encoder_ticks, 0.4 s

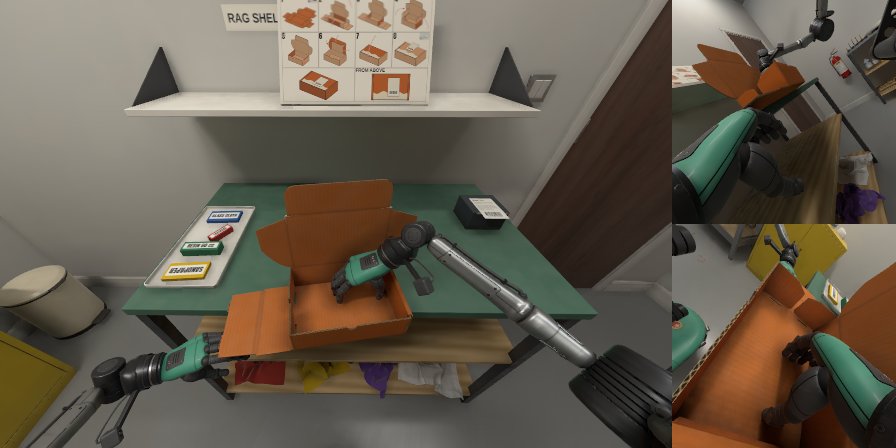R joints 43 34 -46 98 77 -75 -53, 450 -56 836, 4 1 -100, -7 100 1, 81, tips 15 -3 124, 21 94 125, 4 93 125, -12 95 122, -27 95 107. L joints -11 40 -2 82 130 -74 -114, 338 244 731, 22 -67 -71, -22 67 -70, 70, tips 15 -4 124, 21 -89 126, 4 -89 125, -13 -89 122, -27 -91 109. Torso joints 258. Base. Head 0 33. Camera 134 0 1322, 78 0 -63, 0 -100 0
2540,2434,1527,3162,2925,1190,1447,81,15,-3,124,21,94,125,4,93,125,-12,95,122,-27,95,107,1920,2500,2029,2978,3523,1205,755,70,15,-4,124,21,-89,126,4,-89,125,-13,-89,122,-27,-91,109,258,0,0,2048,2048,2422

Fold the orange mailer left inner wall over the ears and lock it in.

2529,2431,1525,3142,2927,1202,1426,79,15,0,124,20,93,125,4,94,125,-12,95,122,-28,96,107,1858,2558,2094,3148,3544,1267,871,70,15,-5,124,21,-89,126,4,-89,125,-13,-90,122,-28,-92,109,256,0,0,2048,2048,2422
